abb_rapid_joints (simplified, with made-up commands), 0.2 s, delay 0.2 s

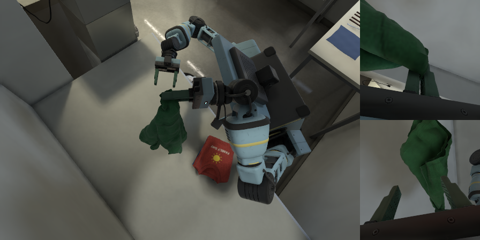R joints 111 68 -59 119 136 -28 -38, 511 -153 376, 36 93 -4, -93 36 0, 71. L joints 156 22 -62 92 49 -84 -26, 566 65 647, 98 -19 -8, 11 12 99, 5. Torso joints 314. Base. Camera 639 322 1117, -18 -36 -92, -96 27 8
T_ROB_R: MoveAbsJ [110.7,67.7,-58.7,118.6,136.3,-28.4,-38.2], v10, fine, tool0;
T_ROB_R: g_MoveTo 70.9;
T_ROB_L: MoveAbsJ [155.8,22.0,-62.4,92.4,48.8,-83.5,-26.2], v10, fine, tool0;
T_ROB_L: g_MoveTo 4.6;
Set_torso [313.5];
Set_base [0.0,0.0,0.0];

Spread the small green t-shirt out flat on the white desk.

T_ROB_R: MoveAbsJ [109.2,66.1,-56.9,116.2,138.6,-31.3,-41.4], v50, fine, tool0;
T_ROB_R: g_MoveTo 67.9;
T_ROB_L: MoveAbsJ [155.0,22.9,-61.5,93.2,49.9,-82.1,-27.2], v20, fine, tool0;
T_ROB_L: g_MoveTo 0.0;
